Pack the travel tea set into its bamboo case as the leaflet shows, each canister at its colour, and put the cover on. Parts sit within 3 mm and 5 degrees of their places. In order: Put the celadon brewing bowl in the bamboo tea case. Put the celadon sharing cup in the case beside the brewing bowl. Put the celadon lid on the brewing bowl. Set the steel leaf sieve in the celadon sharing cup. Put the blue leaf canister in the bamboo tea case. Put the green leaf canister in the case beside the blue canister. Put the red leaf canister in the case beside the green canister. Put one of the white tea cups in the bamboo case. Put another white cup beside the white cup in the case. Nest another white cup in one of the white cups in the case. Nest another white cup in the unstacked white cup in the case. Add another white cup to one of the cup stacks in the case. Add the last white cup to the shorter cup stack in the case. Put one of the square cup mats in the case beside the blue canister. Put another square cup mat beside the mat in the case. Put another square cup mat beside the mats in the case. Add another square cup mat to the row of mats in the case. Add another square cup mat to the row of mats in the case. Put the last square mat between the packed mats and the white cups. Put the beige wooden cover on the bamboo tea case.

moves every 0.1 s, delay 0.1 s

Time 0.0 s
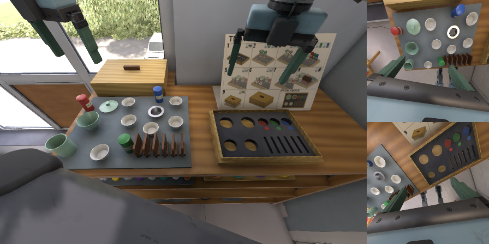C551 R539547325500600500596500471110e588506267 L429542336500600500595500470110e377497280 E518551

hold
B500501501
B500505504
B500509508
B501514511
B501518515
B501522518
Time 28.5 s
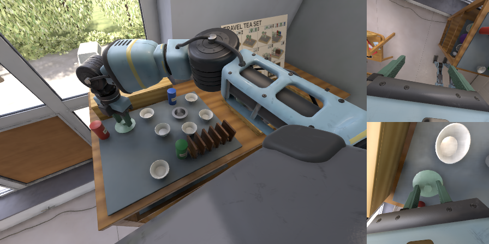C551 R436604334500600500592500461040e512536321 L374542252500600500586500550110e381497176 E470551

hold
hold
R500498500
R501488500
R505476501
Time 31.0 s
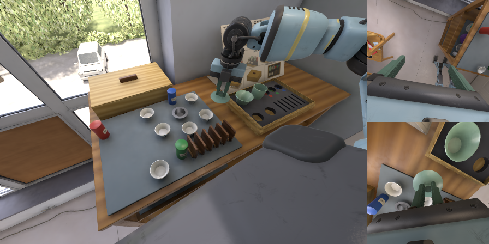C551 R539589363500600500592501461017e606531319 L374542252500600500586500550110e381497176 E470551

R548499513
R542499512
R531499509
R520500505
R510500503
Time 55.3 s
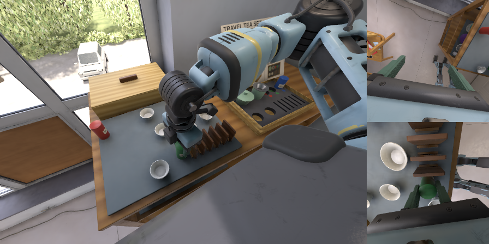C551 R494598303499600499560500420037e563524333 L374542252500600500586500550110e381497176 E470551

R500498500
R500487500
R500474501
R501461501
R503454503
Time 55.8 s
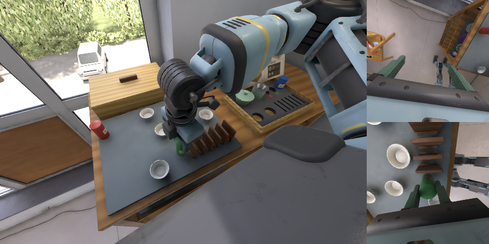C551 R494587303499600499561500420037e565519332 L374542252500600500586500550110e381497176 E470551

R513457512e525482491
R525466523500501499500
R534478531500502499500
R539489534500502500500
R540496535500502500500e546515488
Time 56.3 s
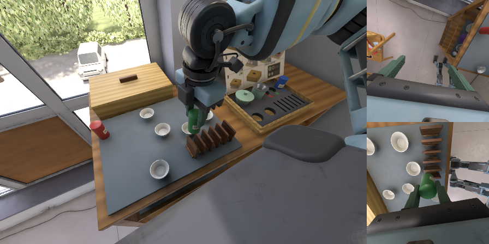C551 R508572315499600499559500419037e585517327 L374543252500600500586500550110e381497176 E470551

R541499535501502499500e542514486
R541501535501502499500e538516485
R541503535500502499500e536517484
R542503535500502499500
R541502534501502499500
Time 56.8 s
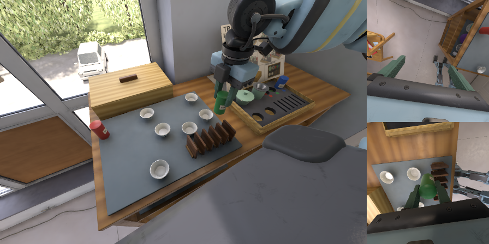C551 R530572335499600499556500417037e606526319 L374542252500600500586500550110e381497176 E470551

R541502534501502499500
R542502534500502500500
R542502533500502500500
R543502533501502499500
R543502533501502499500
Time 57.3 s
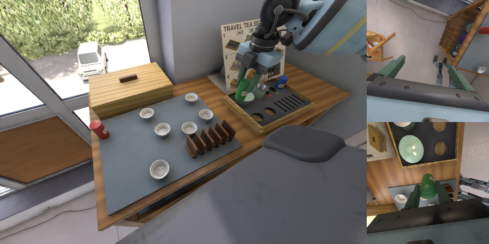C551 R553573353499600499553500415037e617534311 L374542252500600500586500550110e381497176 E470551

R543502533500502499500e507502492
R543502533500502499500
R542502532501502500500
R543503531501502500500
R544502532501502499500
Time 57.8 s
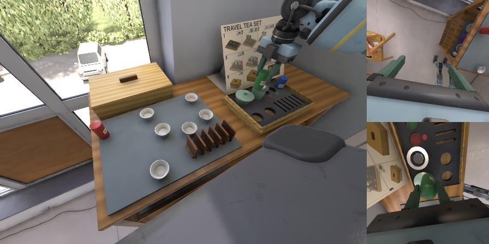C551 R576574371499600499550500413037e620536308 L374542252500600500586500550110e381497176 E470551

R544504531500502499500
R543507531500502499500
R542512530501502499500
R540517528
R533523523501501499500
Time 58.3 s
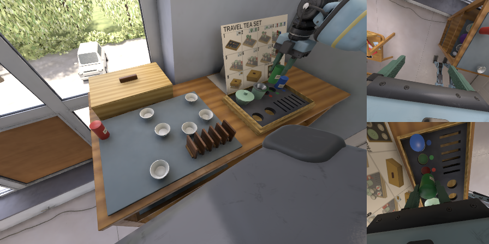C551 R600579387499600499547500412037e616536312 L374542252500600500586500550110e381497176 E470551

R524527517e490500509
R513524510
R504516505501500500500
R501510502
hold
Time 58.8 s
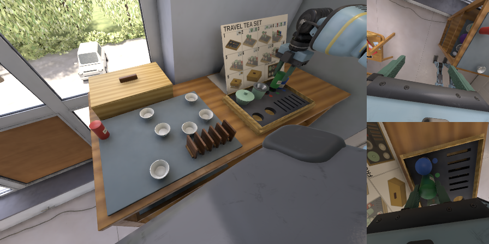C551 R607590392500600500546500411037e613537315 L374542252500600500586500550110e381497176 E470551

hold
R499500500
hold
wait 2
R500502499500500501500
R500504498499500502500
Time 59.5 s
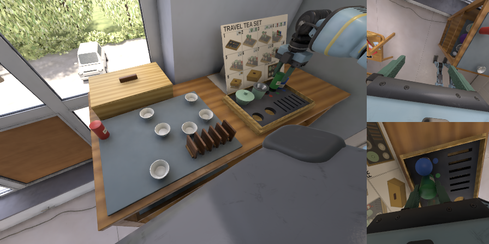C551 R607590392500600500546500411037e614537315 L374542252500600500586500550110e381497176 E470551

R500507499499500502500
R500509500
R500510500
R500510499
R500510499
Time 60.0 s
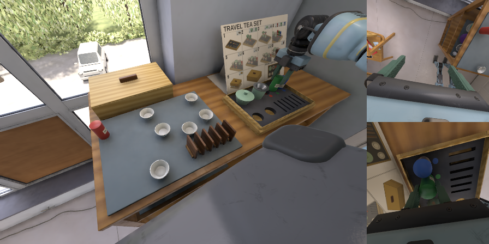C551 R607595392498600499546500411037e614538315 L374542252500600500586500550110e381497176 E470551

R500509500
R500506500
hold
hold
R500501500500500500510
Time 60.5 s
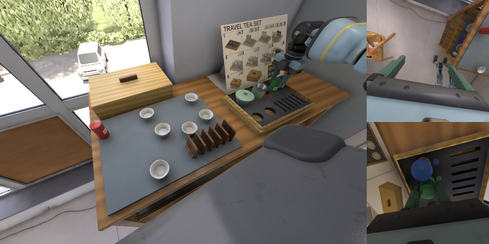C551 R607598392498600499546500411037e614539315 L374542252500600500586500550110e381497176 E470551

hold
hold
hold
R500492500
R500480500
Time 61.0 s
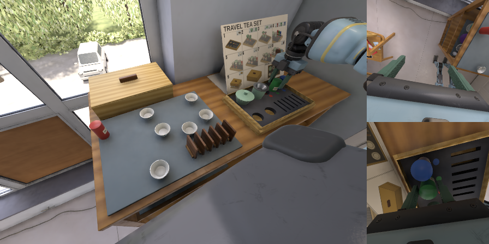C551 R607598391498600499546500411047e614539314 L374542252500600500586500550110e381497176 E470551

R499479500
R500489500
Re501503500
hold
R500500500e501507500 Le500499500
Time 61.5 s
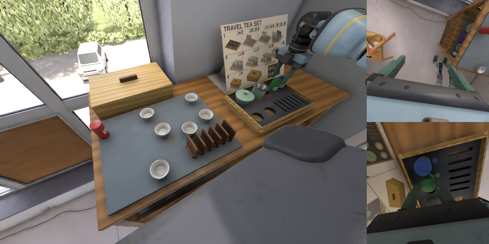C551 R607591391498600499546500411047e614538314 L374542252500600500586500550110e381497176 E470551

Re499507500
hold
R499499500500500500510e501505500 Le500500500
R490485497e501503498
R479470492
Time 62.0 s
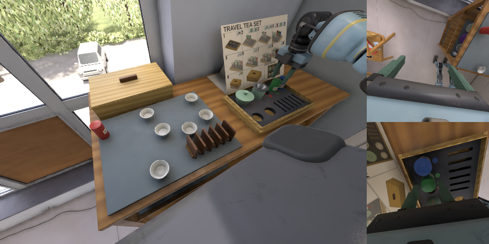C551 R606591391498600499546500411057e614541314 L374542252500600500586500550110e381497176 E470551

R465469488
R455480484
R450490482500501500500
R449497482500501500500
R448500482
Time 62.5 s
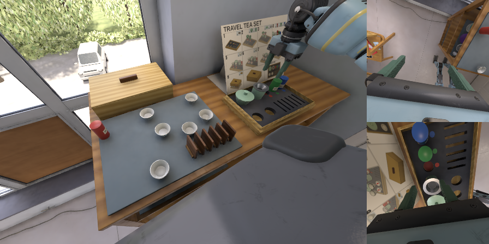C551 R584579383498600500546500411057e615540313 L374542252500600500586500550110e381497176 E470551

R447502481
R447503481e491497509
R447503481
R448502481
R448503481
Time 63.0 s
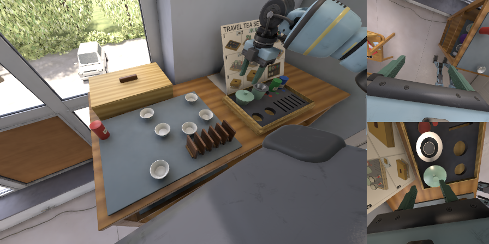C551 R556580373499600500545500411057e609540319 L374543252500600500586500550110e381497176 E470551

R448502482
R448502482e476495516
R448502482e473495516
R448502481
R448503481
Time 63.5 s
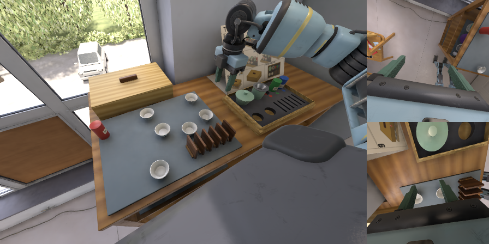C551 R528581362499600499545500411057e595538327 L374542252500600500586500550110e381497176 E470551

R448502482501500500500
R448502482
R449502482
R448502481e457496510
R448502481e456494507
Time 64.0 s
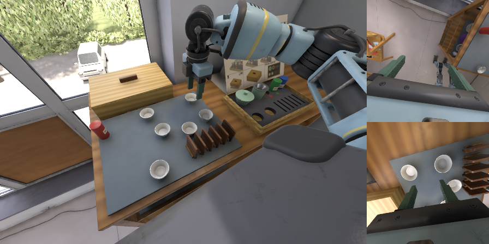C551 R500582351499600500545500411057e573538334 L374542252500600500586500550110e381496176 E470551

R448502482
R449503482
R448503481
R448502481500499500500
R448502481
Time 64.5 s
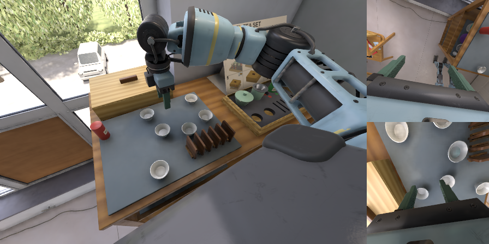C551 R471585341500600500545500411057e546538335 L374544253500600500586500550110e381497176 E470551

R449502482
R448502482
R448502481
R448502481
R448502481
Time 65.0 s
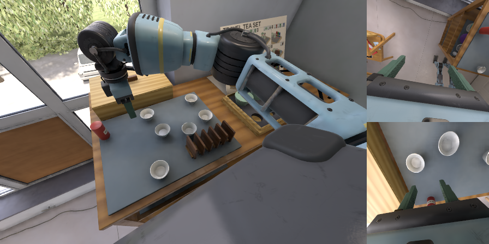C551 R443586331500600499546499411057e517538325 L374544253500600500586500550110e381497176 E470551

R452502483
R456502484
R466502488
R478501493
R488500497
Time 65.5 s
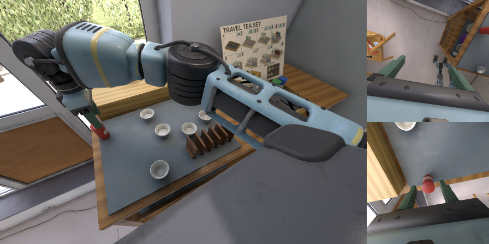C551 R421587322500600499546499411057e496538308 L374544253500600500586500550110e381497177 E470551

R495500500500500500500
R498500501
hold
hold
hold
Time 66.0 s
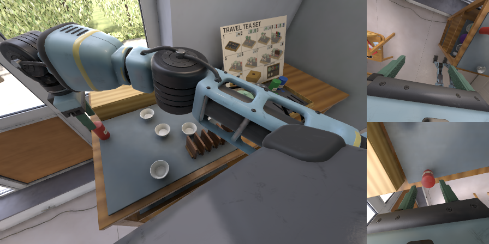C551 R419587321500600499546499411057e494538306 L374544253500600500586500550110e381497176 E470551

R502508499501500500500
R502516499
R502520499
R501519500500501500500
R500518500
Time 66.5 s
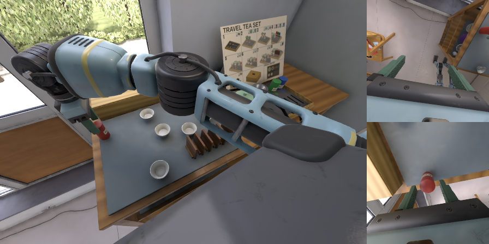C551 R419595321500600500545500411057e496542308 L374544253500600500586500550110e381497176 E470551

R500516500
R500509500
hold
hold
R500500499500500500460
R500500499500500500460
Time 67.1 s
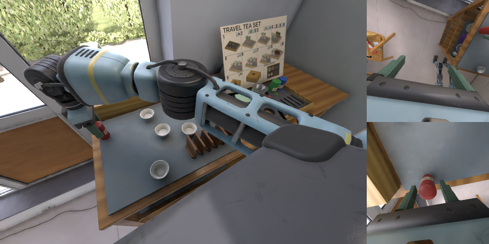C551 R419599321500600500545500411057e496544308 L374544253500600500586500550110e381497176 E470551

R500500500500500500460
R500500500500500500460
R500498500
R502488501
R506476503
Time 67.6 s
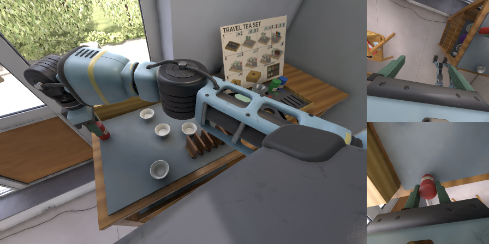C551 R419598321500600500545500411037e496543308 L374544253500600500586500550110e381497176 E470551

R519471507
R534472512500501500500
R545479517
R550487518499501500500
R552493518499502500500
